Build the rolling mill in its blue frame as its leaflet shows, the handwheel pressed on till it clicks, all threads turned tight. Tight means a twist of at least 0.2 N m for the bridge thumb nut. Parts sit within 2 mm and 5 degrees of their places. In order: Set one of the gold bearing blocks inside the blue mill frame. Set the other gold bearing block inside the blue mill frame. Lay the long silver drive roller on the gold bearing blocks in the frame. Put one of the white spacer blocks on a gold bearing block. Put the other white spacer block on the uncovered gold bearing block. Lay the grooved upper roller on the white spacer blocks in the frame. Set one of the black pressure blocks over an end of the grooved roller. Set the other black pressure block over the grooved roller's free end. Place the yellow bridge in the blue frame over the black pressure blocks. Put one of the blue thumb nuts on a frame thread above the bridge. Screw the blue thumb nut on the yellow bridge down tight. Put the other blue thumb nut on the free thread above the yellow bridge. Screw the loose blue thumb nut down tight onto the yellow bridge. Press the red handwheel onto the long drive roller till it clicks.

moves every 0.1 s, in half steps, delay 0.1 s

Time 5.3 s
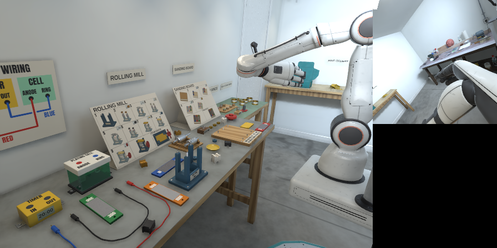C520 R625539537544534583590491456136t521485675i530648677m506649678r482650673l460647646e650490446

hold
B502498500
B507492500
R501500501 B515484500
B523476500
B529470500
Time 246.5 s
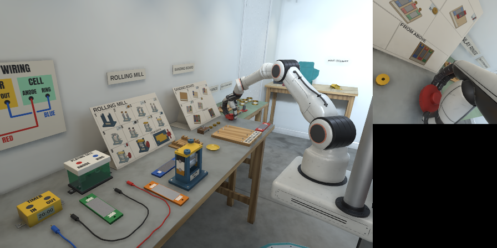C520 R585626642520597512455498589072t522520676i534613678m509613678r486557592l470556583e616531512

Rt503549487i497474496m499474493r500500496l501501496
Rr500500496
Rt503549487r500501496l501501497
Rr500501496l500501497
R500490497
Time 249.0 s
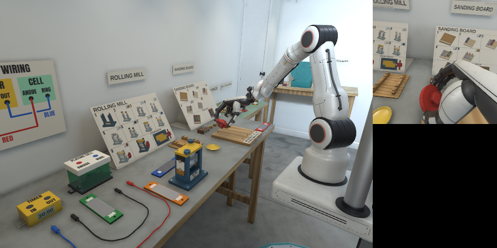C520 R555609555454583469433491574070t521521677i534611678m508612678r485561579l469559572e627498475

R470500401477486525500
R467500401477488525500
R466502400477488525500
R468504398477486525500
R469504400476486524500
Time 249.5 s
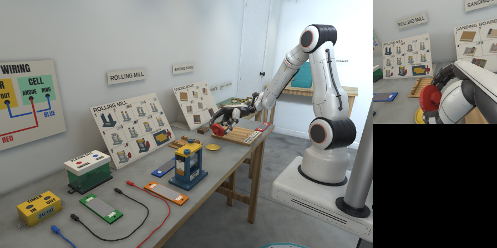C520 R546609527442563449428489568070t521521677i534611678m508612678r485561579l469559572e626498474

R466504400477488522500
R465504398477488522500
R466506400477488520500
R466508400477490520500
R470510407480492517500
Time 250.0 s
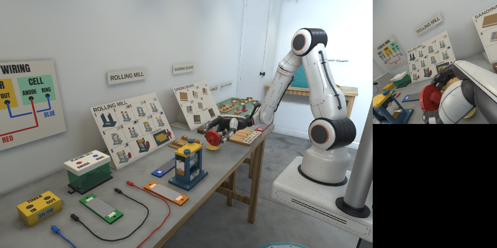C520 R536609499439541432423487562070t520521677i534611678m508612678r485561579l469559572e620501478

R474516422483492514500
R478522437485492513500
R475530450486494512500
R476526463491496508500
R478514469494498505500
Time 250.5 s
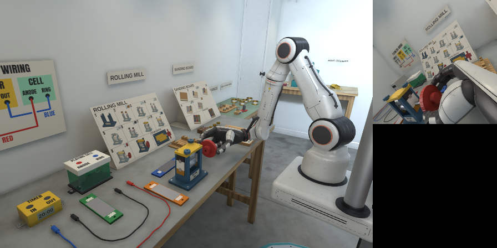C520 R529614481439525425421486559070t520521677i534611678m508612678r485561579l469559572e609508486

R486504475t505550486
hold
hold
hold
hold
hold
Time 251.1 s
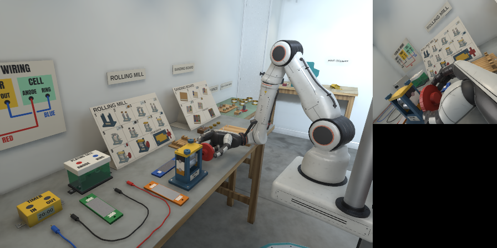C520 R526616477439522424421485559070t521521677i534611678m508612678r485561579l469559572e604511487

hold
R503500500
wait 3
R498496501500496500500
R496496501498492501500
R495498497
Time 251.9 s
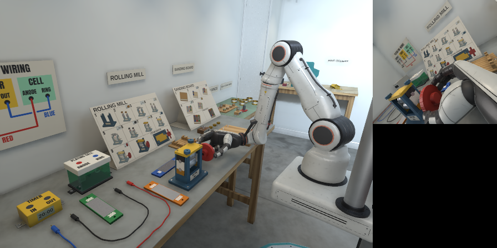C520 R526616477440522423420486558070t521521677i534611678m508612678r485561579l469559572e604511488

R495498491
R494498490500500500500
R495498491
R498498494
R498498494t506550486i496475495m501475493
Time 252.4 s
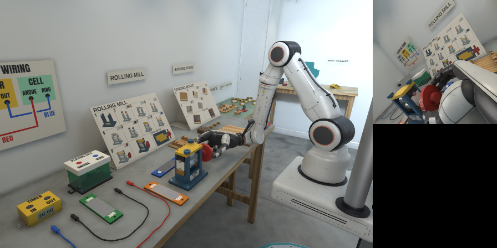C520 R524616475442521421418486556070t521521677i534612678m508612678r485561579l469559572e602512487

R498498491
R498498491
hold
hold
hold
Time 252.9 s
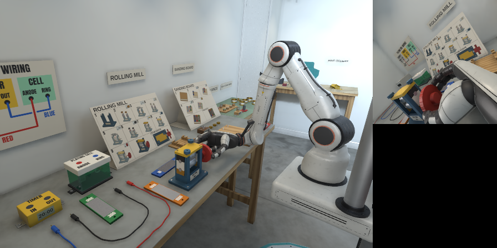C520 R523616474442521421419486556070t521521677i534612678m509612678r485561579l469559572e601512486

R498498491
R493498485
R491498484
R494498487
R496498490
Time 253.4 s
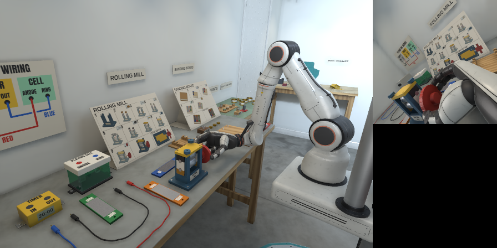C520 R521616472442521421419486556070t521521677i534612678m509612678r485561579l469559572e600512485

R498496491
R496496490
R495498488
hold
hold
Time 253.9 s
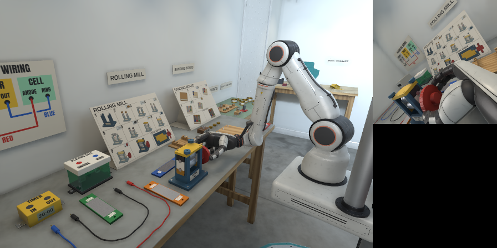C520 R520616471441521422419486557070t521521677i534612678m509612678r485561579l469559572e599511484

R500498494
R504498499
R505498503
R507498505
R507496505
hold
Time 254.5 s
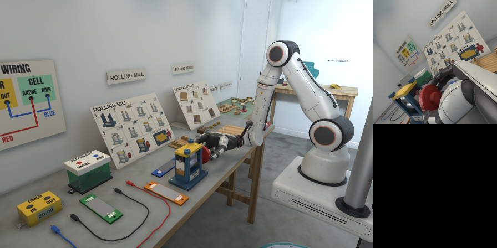C520 R520616471441521422419486557070t522521677i534612678m509612678r485561579l469559572e599512485

hold
R502498499t502538492i498481497m500481496
R500498497t500513499i499493500m500494499
R502496496t500499500i500501500m500501500l500500501
R503496497i500501500l500500501
